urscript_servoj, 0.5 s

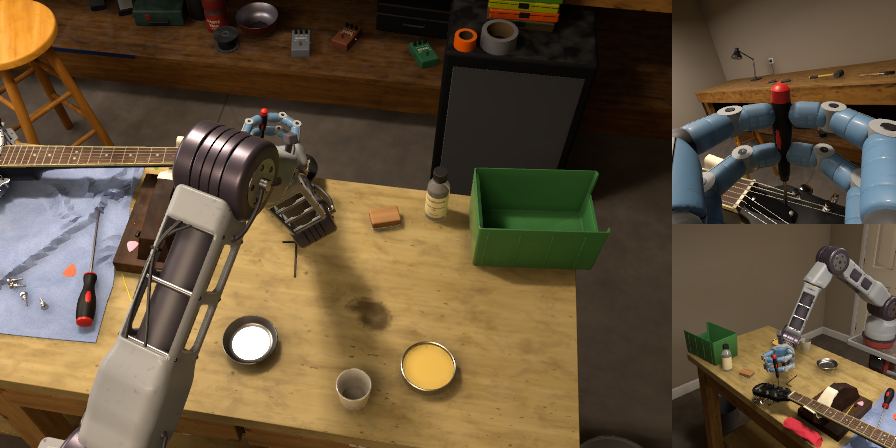R joints 14 49 107 -50 -78 119, 981 11 186, 82 57 8, 57 -80 -18, 9, tips 18 -13 130, 18 11 130, -18 9 131, -18 -11 131. Torso joints 466. Base. Camera 4 -371 1194, 60 15 -79, 21 -98 -2
servoj([0.2484, 0.8564, 1.8607, -0.8772, -1.3699, 2.0780])
rq_move(237)
set_thumb([0.018, -0.013, 0.130])
set_index([0.018, 0.011, 0.130])
set_middle([-0.018, 0.009, 0.131])
set_ring([-0.018, -0.011, 0.131])
set_torso([0.466])
set_base([0.000, 0.000, 0.0000])

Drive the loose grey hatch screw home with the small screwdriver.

servoj([0.3343, 1.1736, 1.1553, -1.5119, -1.7695, 2.4731])
rq_move(255)
set_thumb([0.018, 0.003, 0.119])
set_index([0.019, -0.015, 0.108])
set_middle([-0.017, -0.013, 0.115])
set_ring([-0.017, 0.015, 0.111])
